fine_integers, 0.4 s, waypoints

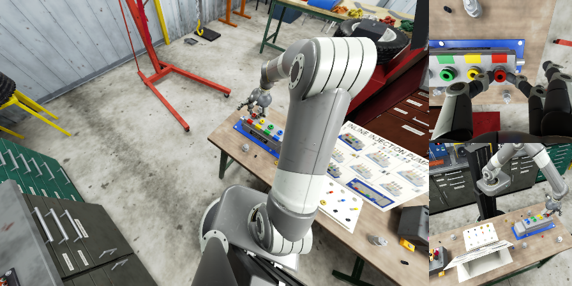R 618 156 159, 1 2 -100, 41 91 3, 21, tips 0 -24 175, 30 95 177, 0 21 177, -30 94 176. Base. Camera 2 180 819, 46 17 -87, 35 -94 0
61798,15579,15901,6502,30674,419,2114,0,-2394,17502,3034,9480,17654,0,2050,17699,-3034,9408,17647,0,0,0

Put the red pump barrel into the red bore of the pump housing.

61810,15591,15487,6488,30650,448,698,0,-1418,17192,3034,9470,17661,0,533,17154,-3034,9414,17641,4,0,3
